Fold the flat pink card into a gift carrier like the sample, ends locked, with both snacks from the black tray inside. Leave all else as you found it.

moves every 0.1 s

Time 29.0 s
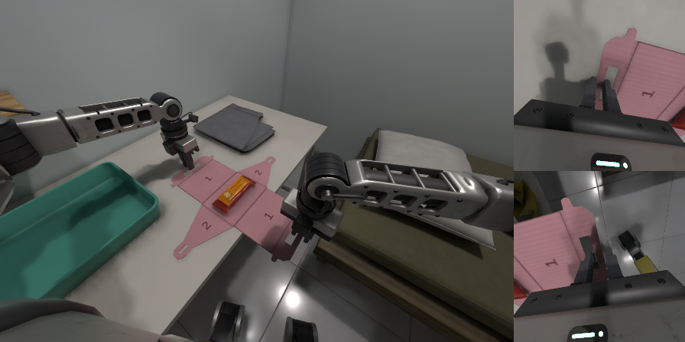C545 R528606298500600500581500441022e598550280 L442606361500600500581500442013e401539302 E511546

R499505501
R500506500
R500506500
hold
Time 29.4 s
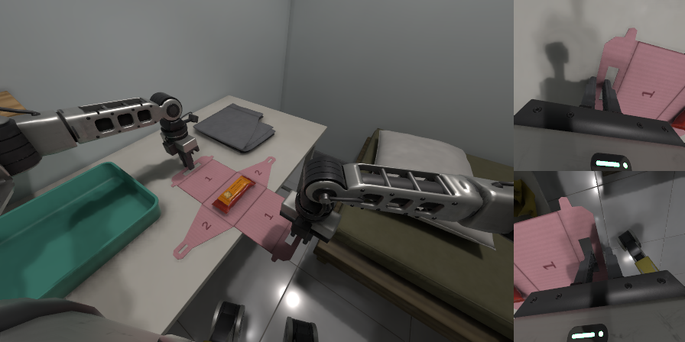C545 R528608298500600500581500441022e598551280 L442606361500600500581500442013e401539302 E511546

hold
R500500500500500500492
hold
R500500500500500500493
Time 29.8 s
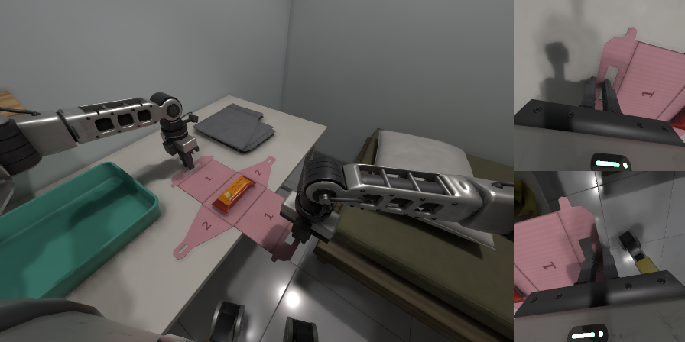C545 R528608298500600500581500441013e598551280 L442606361500600500581500442013e401539302 E511546

hold
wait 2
R500494500498500497495 L500496500502500503500e499494500
R500487500495500494500 L500489499505500506500
R499482501493500491500 L500481499507500509500
